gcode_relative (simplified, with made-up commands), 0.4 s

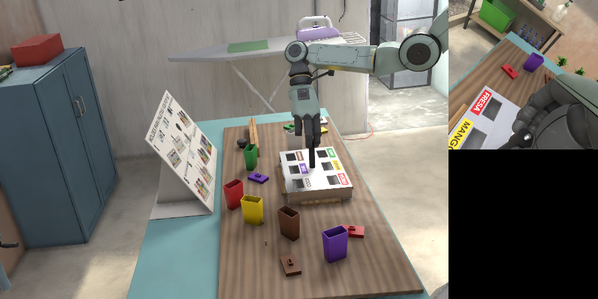R 571 -276 150, 0 0 -100, 27 96 0, 18, tips 19 38 148, 31 75 149, 8 75 149, -13 48 75. Base. Camera 986 843 724, -12 -89 -44, -97 19 -12

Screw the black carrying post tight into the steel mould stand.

G91 G1 X-0.5 Y-0.1 Z0.1 A-0.4 B0.1 C-36.2 S3.0
M100 (ring) 0.0 1.0 -4.2
